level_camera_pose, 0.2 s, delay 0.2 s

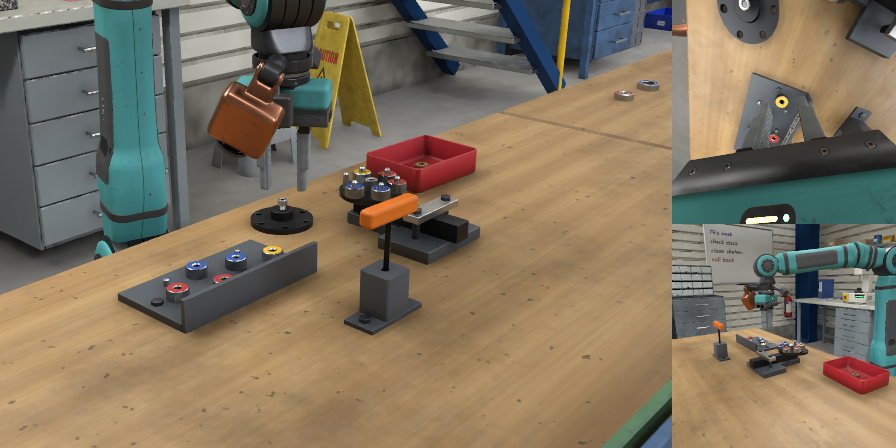R -58 377 1061, 1 100 1, 99 0 -11, 33. Camera 483, 1 38 93, 100 -1 0
R486594515501600501599500489033

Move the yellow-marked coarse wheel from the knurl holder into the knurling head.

R482601509500600500598500482033
